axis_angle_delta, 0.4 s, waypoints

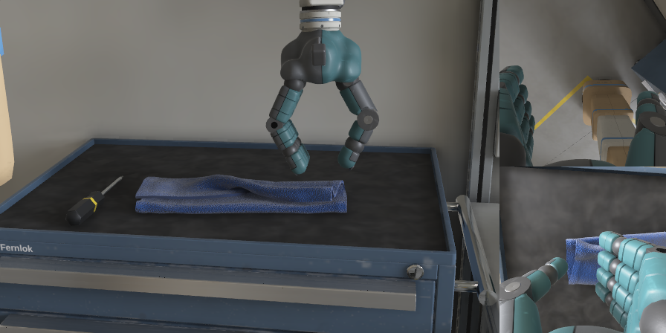R 188 -692 87, -14 9 -99, 67 75 -3, 44, tips 0 -36 180, 43 33 184, 14 33 184, -14 33 184, -43 33 184. L 651 241 98, 0 0 -100, 0 -100 0, 156, tips 0 97 180, 43 -93 183, 14 -93 183, -14 -93 183, -43 -93 183. Camera -586 -41 407, 79 -53 -32, -57 -82 -3

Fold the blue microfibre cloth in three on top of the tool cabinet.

right position: -1.6 1.2 -3.7; rotation: -0.14 -0.99 -0.01 8.8; gripper: 4.4; thumb: 0.0 0.0 0.0; index: 0.0 0.0 0.0; middle: 0.0 0.0 0.0; ring: 0.0 0.0 0.0; little: 0.0 0.0 0.0
left position: 0.0 0.0 0.0
